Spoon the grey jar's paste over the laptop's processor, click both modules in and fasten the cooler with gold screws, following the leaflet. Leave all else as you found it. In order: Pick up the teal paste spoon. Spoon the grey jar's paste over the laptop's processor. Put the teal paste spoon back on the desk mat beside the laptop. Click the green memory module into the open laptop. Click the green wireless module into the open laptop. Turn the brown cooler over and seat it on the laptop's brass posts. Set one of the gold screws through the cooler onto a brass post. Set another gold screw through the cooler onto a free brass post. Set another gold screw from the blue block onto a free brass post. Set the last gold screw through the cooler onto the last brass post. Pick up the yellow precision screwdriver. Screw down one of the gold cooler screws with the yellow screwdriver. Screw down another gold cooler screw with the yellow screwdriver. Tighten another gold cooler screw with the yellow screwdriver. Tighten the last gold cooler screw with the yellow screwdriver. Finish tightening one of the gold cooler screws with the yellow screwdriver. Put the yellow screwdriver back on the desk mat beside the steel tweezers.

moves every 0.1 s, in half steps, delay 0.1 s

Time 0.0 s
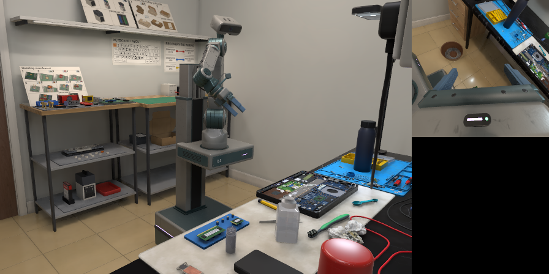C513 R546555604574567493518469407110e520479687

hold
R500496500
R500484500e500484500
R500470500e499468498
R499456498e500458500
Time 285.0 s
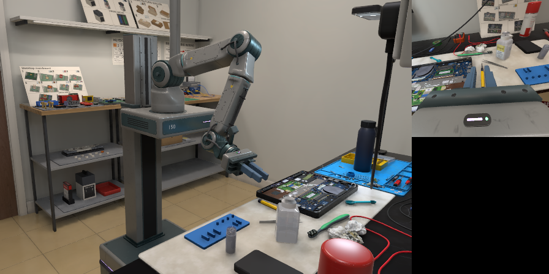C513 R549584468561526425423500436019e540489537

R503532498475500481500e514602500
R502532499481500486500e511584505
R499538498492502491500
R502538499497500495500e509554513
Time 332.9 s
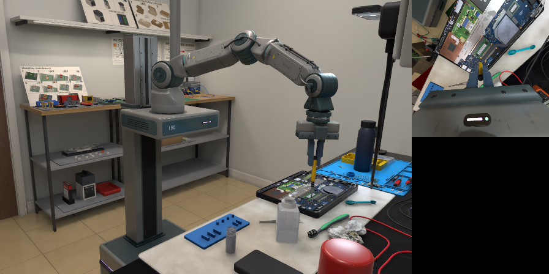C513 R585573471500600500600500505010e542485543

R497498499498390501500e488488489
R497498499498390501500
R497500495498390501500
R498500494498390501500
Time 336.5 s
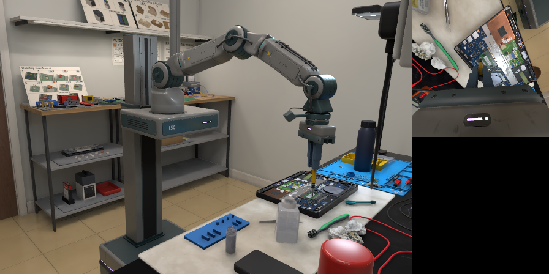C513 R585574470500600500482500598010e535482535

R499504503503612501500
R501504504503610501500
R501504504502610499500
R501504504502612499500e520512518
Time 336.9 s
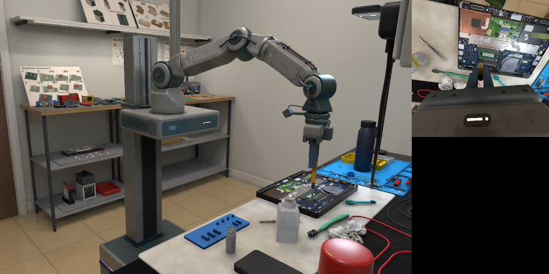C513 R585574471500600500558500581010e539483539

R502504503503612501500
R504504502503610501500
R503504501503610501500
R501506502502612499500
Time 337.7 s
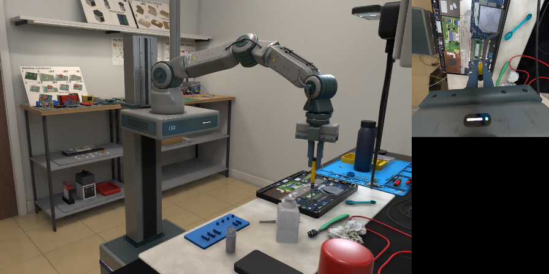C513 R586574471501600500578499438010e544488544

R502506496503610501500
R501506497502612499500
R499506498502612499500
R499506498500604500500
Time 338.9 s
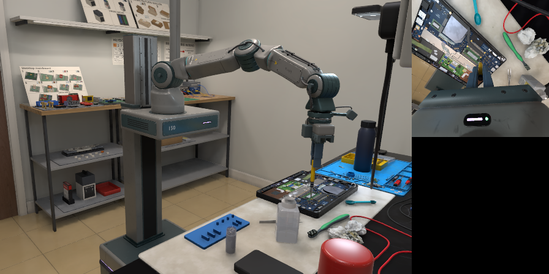C513 R587573471500600500512500401010e546492546

R497498502500390500500
R497498502500390500500e494488495
R497500502498390501500
R495502503498390501500
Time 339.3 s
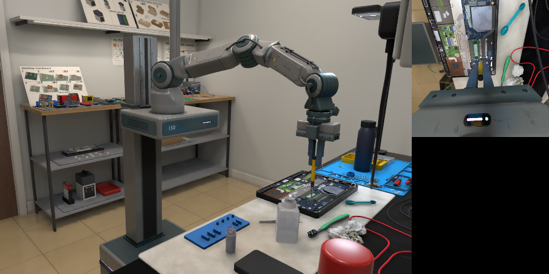C513 R586573471500600500579500439010e545489545

R496500501498390501500
R494498499498390501500
R496498501498390501500
R496498498498390501500
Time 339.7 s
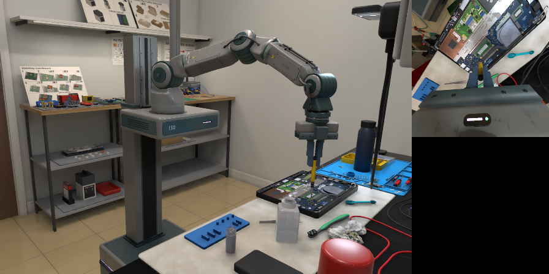C513 R585573471500600500599500515010e542485543

R496498498498390501500
R498500497498390501500e489496488
R498500497498390501500
R498500497498390501500
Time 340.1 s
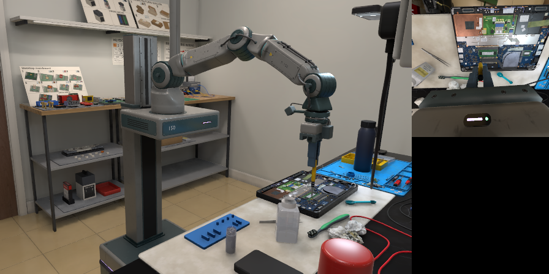C513 R585573471500600500557500582010e539483540

R499498496498390501500
R499498496498390501500
R502500496498390501500
R504500495498392501500
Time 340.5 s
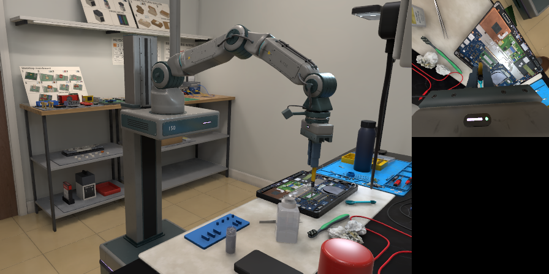C513 R584573470500600500481500598010e536482536

R505500497498392501500e488500489
R503500498498390501500
R503498498498390501500
R503498498498390501500
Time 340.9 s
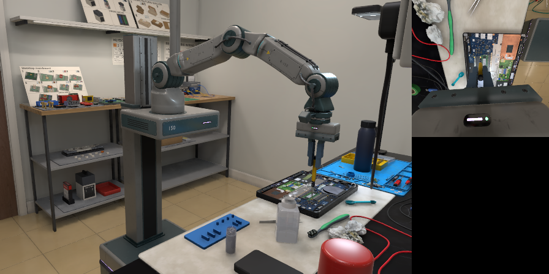C513 R585573469499600500416500554010e533482533

R502500499499390498500
R500500500499398498500
R503500501498436501500
R503498501500474500500
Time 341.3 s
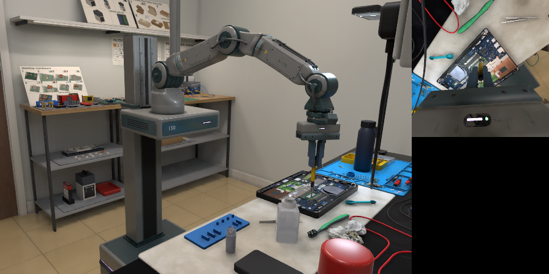C513 R586573469500600500402500483010e530481529

hold
R500500500500500500500
hold
hold
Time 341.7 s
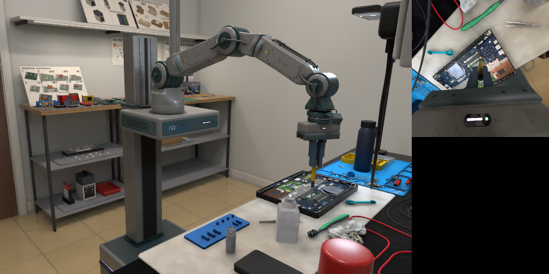C513 R586573469500600500403500477010e529482529

R498502501e506500505
R498506501
R500508500
R500508500
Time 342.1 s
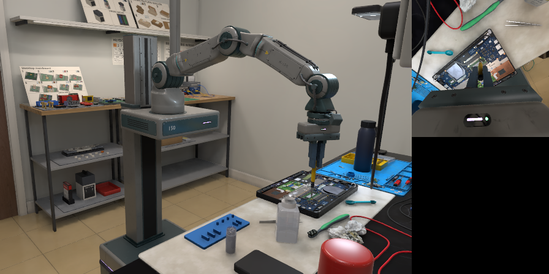C513 R586574469500600500403500478010e530482530

hold
R500504500
hold
hold
R498504501500544500500
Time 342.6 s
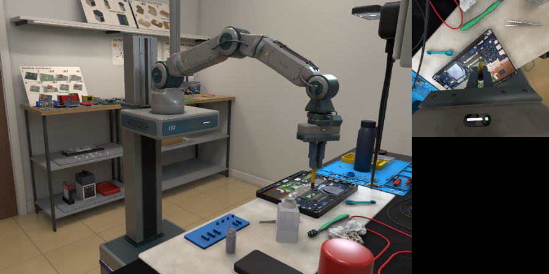C513 R586574469500600500403500478010e530483529

R494504499502590499500
R494504499502610499500
R494504502502610499500
R497504502501610502500
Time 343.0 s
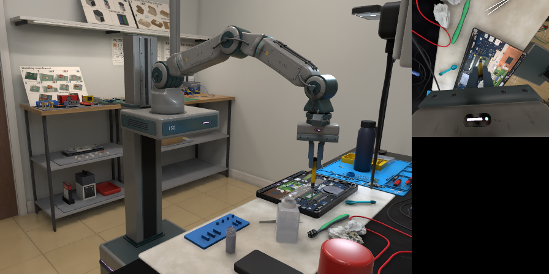C513 R585574469501600500407501537010e532482531

R498504504501612502500
R497506502503612501500e521508520
R496506505502612499500
R496506505502610499500
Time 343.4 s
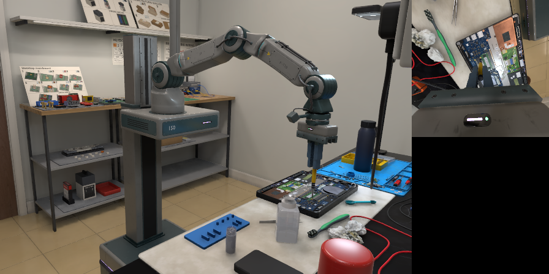C513 R585574470500600500463500593010e535482535

R498506504503610501500
R501506504503610501500
R501506504503612501500
R499506506502612499500
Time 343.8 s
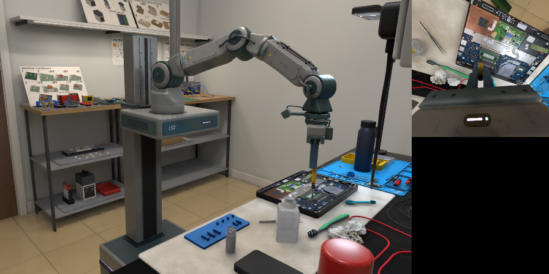C513 R585574471500600499541500591010e538483538

R501506504502610499500e521514520
R502506503503610501500
R505506504503610501500
R504506502503610501500
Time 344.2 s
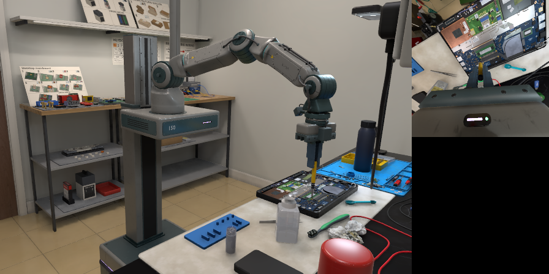C513 R585574471500600499594500533010e542485542

R504506502502610499500
R503506501502610499500
R503506501502610499500
R501506497503610498500e513524505
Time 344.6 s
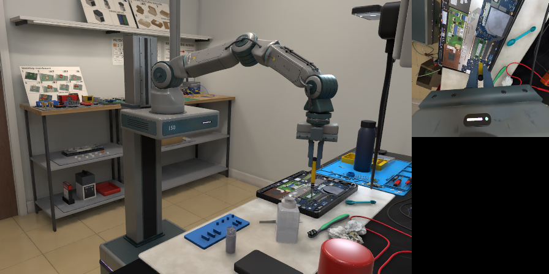C513 R586574471500600499589499455010e544487544

R502506496504610499500
R502506496503610501500
R502506499500610500500
R501506497500610500500
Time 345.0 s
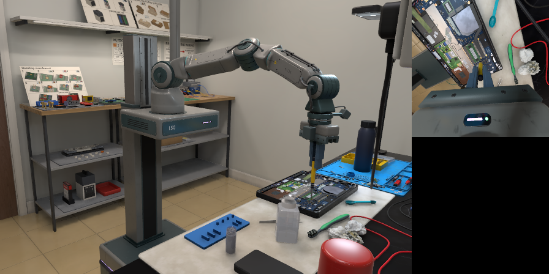C513 R587574471500600500529500404010e546492545

R498506497502604499500
R499504496503566501500
R499500498501526502500
R500498500
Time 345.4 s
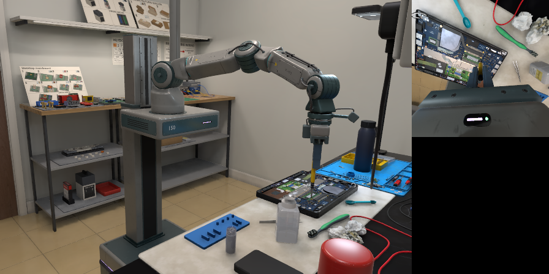C513 R587574470500600500472500404010e547493546

R500494500
hold
hold
hold
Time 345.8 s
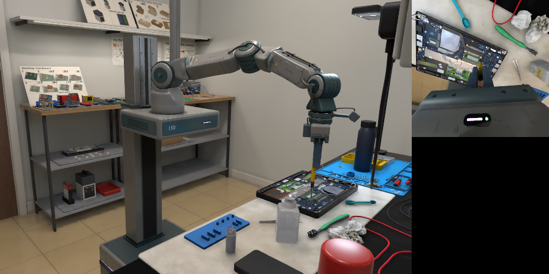C513 R587573470499600500470500405010e547493546

R498498501500454500500e499496503
R498496501500410500500
R499496503500392500500
R501496504498390501500
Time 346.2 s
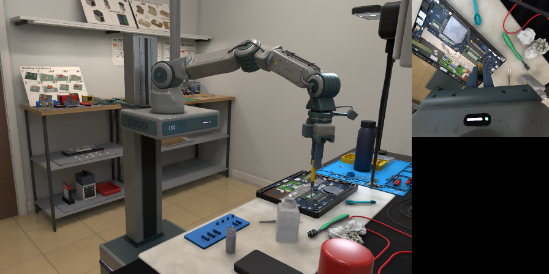C513 R587573470500600500511500401010e546493546

R501496502498390501500
R499496503498390501500e495488496
R499496498500390500500
R499498498498390501500
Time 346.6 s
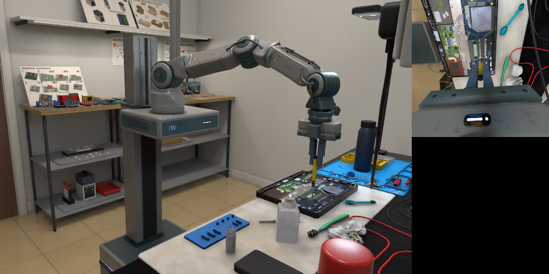C513 R587572471500600500580500439010e545489545

R499498496498390501500
R501498497498390501500
R499496496498390501500
R499498496498390501500e491498484
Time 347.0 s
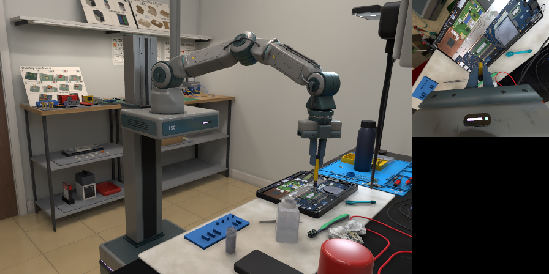C513 R587572470500600499599500515010e542487542

R502500492499392503500
R502500492499392503500
R503500493498390501500
R500498490499390498500
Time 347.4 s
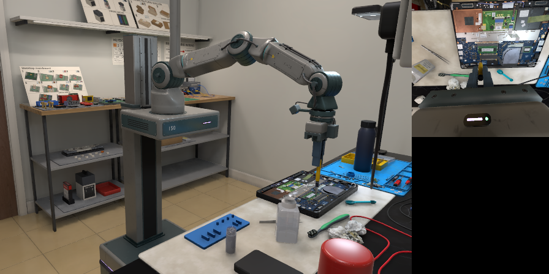C513 R587572469499600500558501582010e540487538

R504498492498390501500
R504500492498390501500e493508486
R505502494498390501500
R505502494498390501500
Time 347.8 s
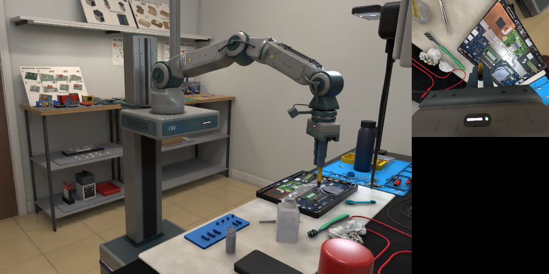C513 R588572467500600500481500598010e537487535

R504502492498390501500
R505502494498390501500
R507502495498390501500
R507502495498390501500
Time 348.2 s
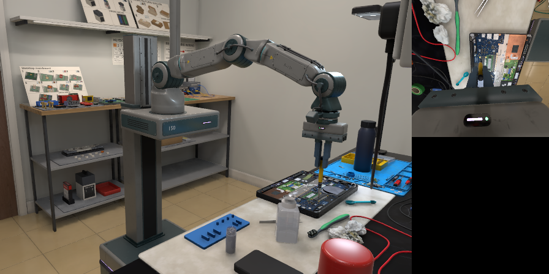C513 R589573466500600500416500554010e535489531

R505502497500390500500
R503502498500398500500
R500502500499436498500
R500500500499476498500
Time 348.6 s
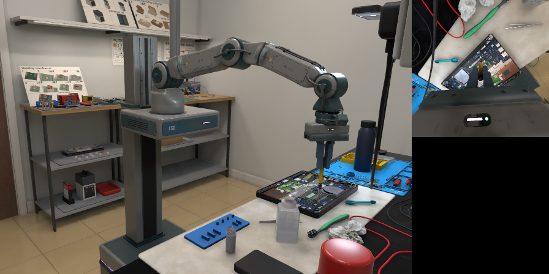C513 R590573465500600500402500482010e533492528

hold
R500500500
hold
R498504501
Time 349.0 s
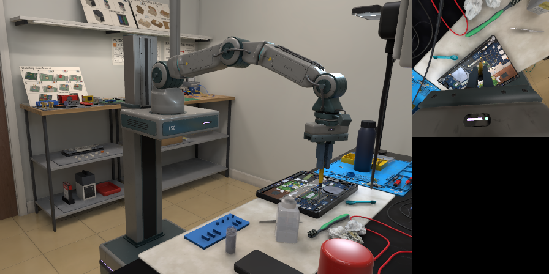C513 R590573465500600500402500478010e532491528

R498506501
R500508500500498500500
R500506500
hold
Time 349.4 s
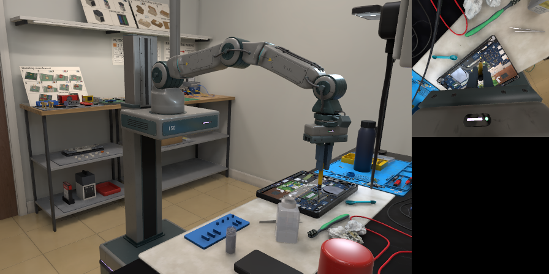C513 R590574465500600500403500477010e532491528

hold
hold
R500504500500546500500e513504508
R500504500501590502500
R500504500501610502500
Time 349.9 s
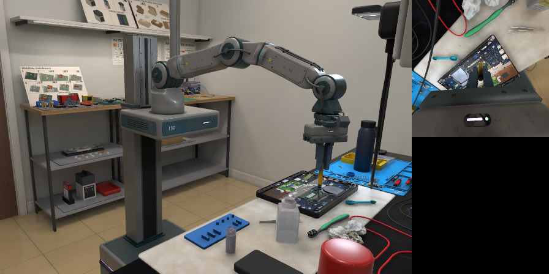C513 R590574465501600500401501489010e533491528

R496504501502610499500
R494504502501612497500
R496504501502612499500
R499504503501610502500
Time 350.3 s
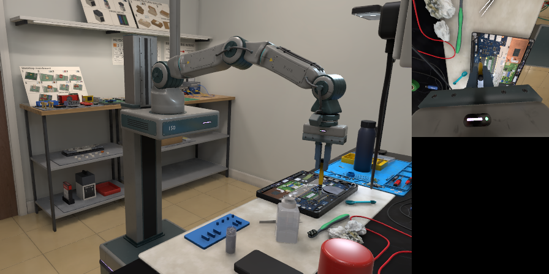C513 R589574465501600500423500563010e535491530

R499504503501610502500
R498504504500612500500
R498506504502612499500e514500520
R498506504502612499500
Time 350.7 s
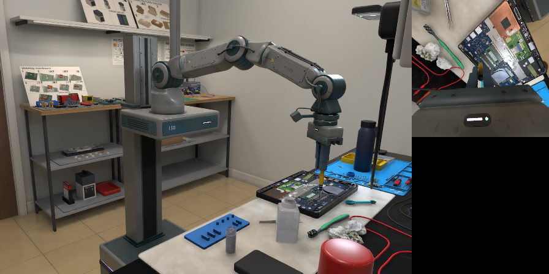C513 R589574466500600500492500600010e537491533

R499506506502612499500
R501504504503610501500
R501506504503610501500
R502506503503612501500
